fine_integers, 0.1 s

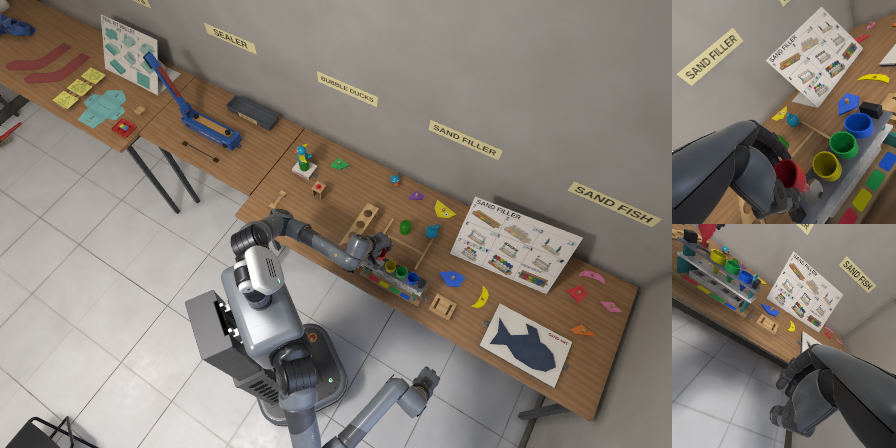R 434 -357 151, -1 0 -100, 92 39 -1, 22, tips 17 27 123, 25 66 125, 6 66 125, -13 40 67. L 519 126 206, 0 -1 -100, -95 -31 0, 36, tips 17 -19 123, 26 -71 125, 6 -73 125, -13 -42 57. Base. Camera 139 -463 1798, 15 44 -89, 91 -41 -5
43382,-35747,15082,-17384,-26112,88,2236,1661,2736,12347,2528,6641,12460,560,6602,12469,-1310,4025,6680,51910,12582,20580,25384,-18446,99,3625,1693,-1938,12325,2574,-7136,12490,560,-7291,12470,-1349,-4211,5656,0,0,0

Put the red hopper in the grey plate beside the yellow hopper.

43385,-35772,15072,-17382,-26112,86,2233,1663,2746,12347,2543,6645,12459,560,6608,12466,-1327,4023,6691,51853,12405,19749,25263,-18354,227,2157,1788,-3395,12073,2483,-6374,12273,560,-6451,12250,-1325,-4132,5701,1,1,-2
